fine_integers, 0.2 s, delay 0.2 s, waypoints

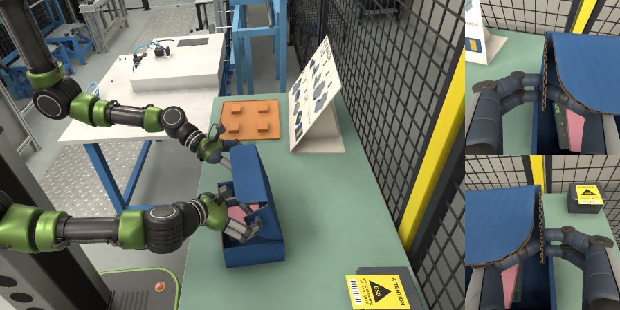R 597 -128 164, 88 7 -47, 8 -100 0, 0, tips 0 -7 128, 12 9 130, -12 8 128. L 588 88 164, 88 0 -48, 0 -100 0, 0, tips 0 8 127, 12 -8 130, -12 -7 128. Base. Camera 581 -629 788, -4 77 -64, 99 -3 -10
59734,-12811,16361,-26621,-1091,-15909,0,0,-703,12764,1151,873,13016,-1152,791,12838,58798,8770,16360,-26962,16,-16035,0,0,784,12661,1152,-778,12970,-1152,-726,12818,0,0,0

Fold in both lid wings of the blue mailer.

57702,-12684,14163,-24293,-1181,-19345,0,0,619,11691,1152,-973,11902,-1151,84,12424,56831,8462,14111,-24394,147,-19370,0,0,-400,11818,1151,1022,11770,-1152,67,12409,-9,-18,-5
